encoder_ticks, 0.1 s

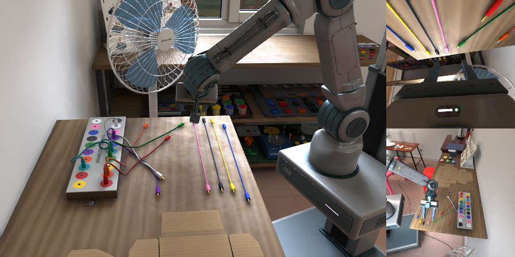R joints 7 16 -3 111 -44 69 -54, 447 -215 65, -22 -63 -75, 92 -38 5, 54. Torso joints 303. Camera 869 646 545, -38 -78 -50, -90 43 2
2132,2226,2017,3309,1546,2830,1430,54,303

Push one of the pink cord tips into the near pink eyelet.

2127,2235,2014,3337,1513,2826,1425,54,303
